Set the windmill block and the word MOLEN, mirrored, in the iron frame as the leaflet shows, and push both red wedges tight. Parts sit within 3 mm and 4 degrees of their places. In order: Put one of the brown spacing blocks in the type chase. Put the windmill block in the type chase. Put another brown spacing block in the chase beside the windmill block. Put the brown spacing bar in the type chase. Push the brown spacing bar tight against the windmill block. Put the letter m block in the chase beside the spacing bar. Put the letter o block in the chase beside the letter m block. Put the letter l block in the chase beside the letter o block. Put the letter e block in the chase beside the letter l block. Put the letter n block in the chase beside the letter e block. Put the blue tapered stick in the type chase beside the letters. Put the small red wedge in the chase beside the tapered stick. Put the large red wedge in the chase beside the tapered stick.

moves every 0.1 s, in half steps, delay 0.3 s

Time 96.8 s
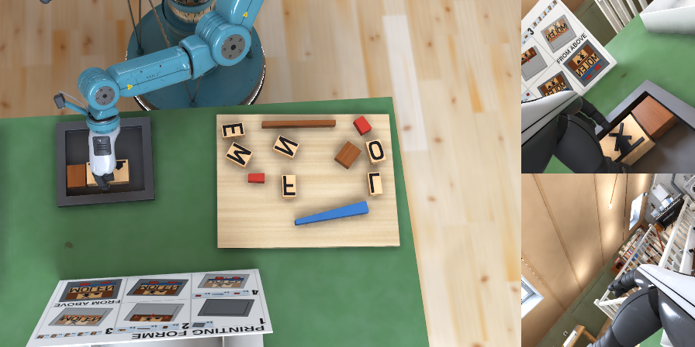C573 R419738391542498409409499458096t515488623i521606624m504606625e390802465 L439861365499600499492501600038t514490624i514417626m506456567e502823425

L504496500500500502500t500503500i500497500
L522478499506502514500t500504500i500496500
L546460501513506526500e572516486
L572460502517510538500e608524487
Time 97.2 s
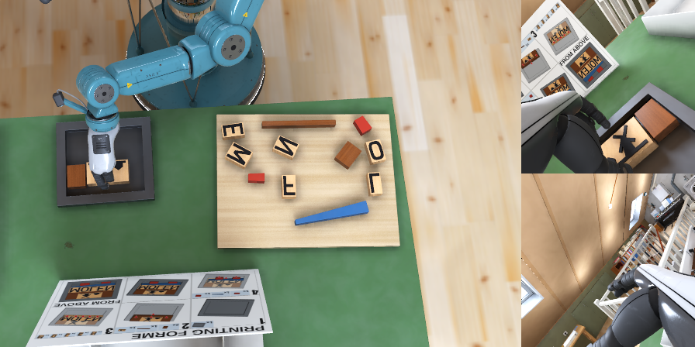C573 R419738391542498409409499458096t515488623i521606624m504606625e390802465 L439859365499600499492501600039t515490624i515416626m506457573e502823425

L590470504519514547500e628534507
L606480505515516554500
L616482507507516554500
L626486509499514550500
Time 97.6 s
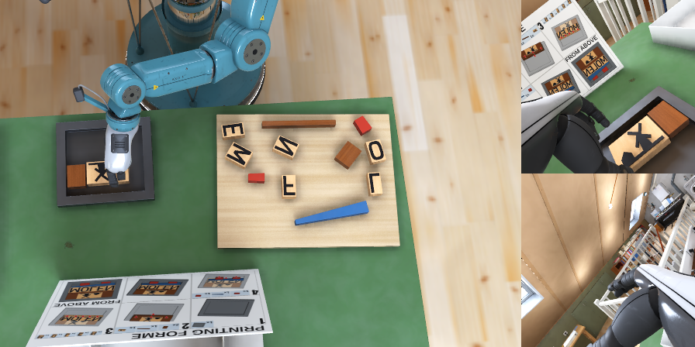C573 R419738391543498410410499457096t515488623i521606624m504606625e390802465 L447853365482598507497492600044t515494624i515412626m506456574e515826423

L632488510489514542500
L632490512481512527500
L630490513474510513500
L630494513470510505500
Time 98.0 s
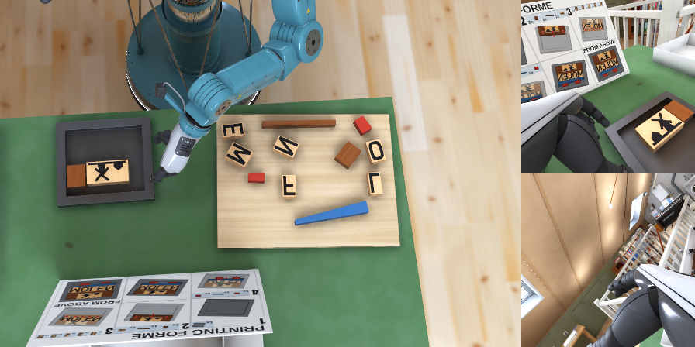C573 R419738391543498410410499457096t515488623i521606624m504606625e390802465 L470848367449584516512488599045t515494624i515412626m506456574e545833432

L630496513468510501500
L628498513468510499500e572470578
L626500515468510497500e552478577
L626504515470510491500e536482569
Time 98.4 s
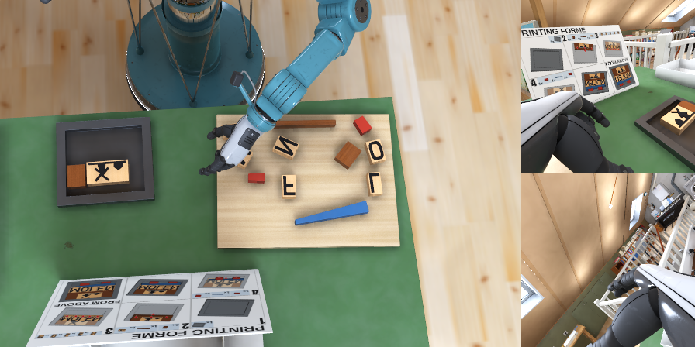C573 R419738391543498410410499457096t515488623i521606624m504606625e390802465 L498846370439579506521508597045t515494624i515412626m506456574e571830449

L628506513472510485500e523486555
L626508511477512473500
L620512511483514458500
L612514509495516450500
